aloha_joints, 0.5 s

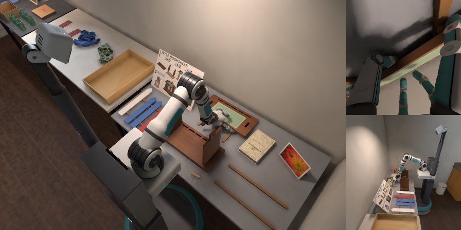R joints -1 58 107 2 -29 -1, 691 4 37, 68 -1 -73, 73 0 68, 49, tips 0 -34 148, 113 -37 129, 18 26 147, -19 26 147, -113 -37 129. Torso joints 746. Base. Camera -163 -482 1365, 40 46 -79, 67 -74 -9
[-0.011, 1.020, 1.873, 0.028, -0.502, -0.013, 0.31, 0.000, -0.034, 0.148, 0.113, -0.037, 0.129, 0.018, 0.026, 0.147, -0.019, 0.026, 0.147, -0.113, -0.037, 0.129, 0.746, 0.000, 0.000, 0.000]

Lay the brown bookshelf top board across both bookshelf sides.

[-0.010, 1.020, 1.867, 0.023, -0.553, -0.006, 0.30, 0.000, -0.030, 0.146, 0.112, -0.036, 0.129, 0.018, 0.026, 0.147, -0.019, 0.026, 0.147, -0.112, -0.036, 0.131, 0.746, 0.000, 0.000, 0.000]
